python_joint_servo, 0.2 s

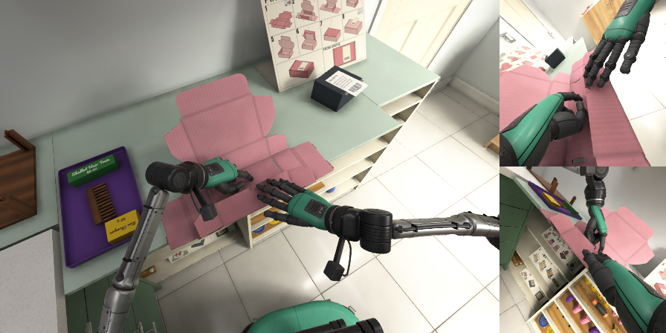R joints 59 39 -73 132 23 -66 49, 403 43 889, 20 16 -97, 73 63 26, 31, tips 55 104 75, 26 142 100, 6 158 96, -19 149 90, -40 124 84. L joints 43 48 -27 105 79 -74 -29, 511 179 905, 4 -5 -100, -48 87 -7, 0, tips 33 -78 94, 27 -112 120, 6 -40 64, -10 -37 59, -22 -38 54. Torso joints 226. Base. Camera 207 172 1464, 55 -9 -83, -21 -98 -3
right.servo_j([1.023, 0.683, -1.270, 2.302, 0.410, -1.145, 0.848])
right.gripper.move(0.031)
right.move_thumb(0.055, 0.104, 0.075)
right.move_index(0.026, 0.142, 0.100)
right.move_middle(0.006, 0.158, 0.096)
right.move_ring(-0.019, 0.149, 0.090)
right.move_little(-0.040, 0.124, 0.084)
left.servo_j([0.748, 0.846, -0.479, 1.828, 1.380, -1.296, -0.508])
left.gripper.move(0.000)
left.move_thumb(0.033, -0.078, 0.094)
left.move_index(0.027, -0.112, 0.120)
left.move_middle(0.006, -0.040, 0.064)
left.move_ring(-0.010, -0.037, 0.059)
left.move_little(-0.022, -0.038, 0.054)
torso.move(0.226)
base.move(0.000, 0.000, 0.000)

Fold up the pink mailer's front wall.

right.servo_j([1.090, 0.687, -1.237, 2.314, 0.582, -1.209, 0.798])
right.gripper.move(0.027)
right.move_thumb(0.056, 0.104, 0.074)
right.move_index(0.027, 0.144, 0.096)
right.move_middle(0.002, 0.150, 0.106)
right.move_ring(-0.020, 0.147, 0.093)
right.move_little(-0.040, 0.124, 0.085)
left.servo_j([0.768, 0.837, -0.518, 1.815, 1.349, -1.334, -0.509])
left.move_index(0.030, -0.086, 0.126)
left.move_middle(0.006, -0.041, 0.064)
torso.move(0.225)
